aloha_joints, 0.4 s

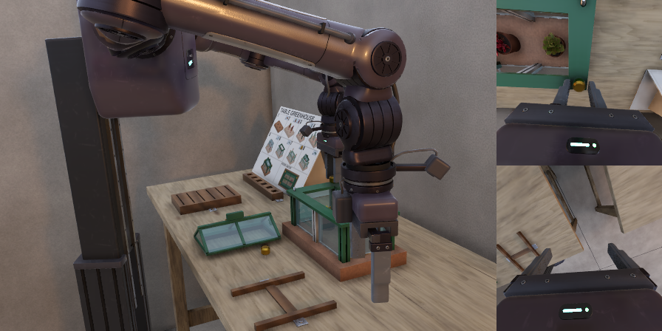R joints 110 75 -128 98 -70 2 109, 427 -440 1073, 0 0 -100, 4 -100 0, 110. L joints 65 49 -84 91 -77 -16 151, 470 249 995, -1 0 -100, -37 93 1, 35. Torso joints 930. Base. Camera 308 -1023 1391, -6 96 -27, 100 4 -7
[1.143, 0.859, -1.470, 1.587, -1.346, -0.280, 2.628, 0.31, 1.925, 1.317, -2.239, 1.707, -1.229, 0.043, 1.897, 1.00, 0.930, 0.000, 0.000, 0.000]

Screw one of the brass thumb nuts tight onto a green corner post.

[1.139, 0.864, -1.471, 1.593, -1.336, -0.284, 2.626, 0.19, 1.925, 1.317, -2.238, 1.707, -1.229, 0.043, 1.897, 1.00, 0.930, 0.000, 0.000, 0.000]
